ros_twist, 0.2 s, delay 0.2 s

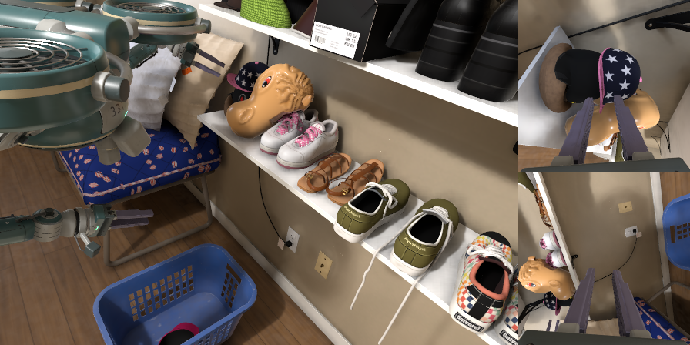R 196 -34 803, 69 65 -32, -44 3 -90, 25. L 261 538 1052, 93 8 -37, 37 0 93, 30. Camera 498 -675 1421, -3 84 -55, 99 11 12

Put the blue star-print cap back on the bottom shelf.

right_twist: {linear: {x: 0.000, y: 0.000, z: 0.000}, angular: {x: 0.00, y: 0.00, z: 0.00}}
right_gripper: {position: 0.025}
left_twist: {linear: {x: -0.139, y: -0.078, z: -0.008}, angular: {x: 0.00, y: 0.00, z: 0.00}}
left_gripper: {position: 0.060}
